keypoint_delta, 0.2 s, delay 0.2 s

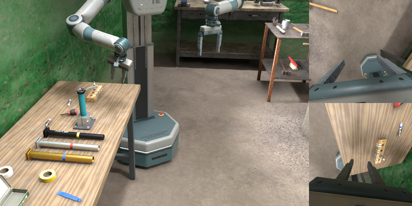R -216 705 1708, -17 89 41, -92 -30 27, 55. L 345 609 1926, 0 100 0, -89 0 -45, 128. Base. Camera 849, 0 45 89, 100 0 0

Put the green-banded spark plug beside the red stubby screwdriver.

R393522520477464565501503485 L500500500500500500500500500 B500500500
